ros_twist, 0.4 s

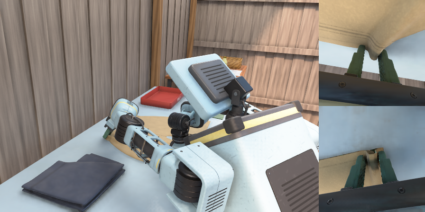R 362 53 15, -12 -9 -99, -58 82 0, 25. L 797 217 18, 43 30 -85, -57 82 0, 25. Base. Camera -366 691 636, 77 -53 -34, -56 -83 4

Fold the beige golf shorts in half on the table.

right_twist: {linear: {x: 0.009, y: -0.015, z: 0.000}, angular: {x: 0.00, y: -0.01, z: 0.00}}
right_gripper: {position: 0.011}
left_twist: {linear: {x: 0.009, y: -0.015, z: 0.000}, angular: {x: 0.00, y: 0.00, z: 0.00}}
left_gripper: {position: 0.011}
cmd_vel: {linear: {x: 0.000, y: 0.000}, angular: {z: 0.000}}
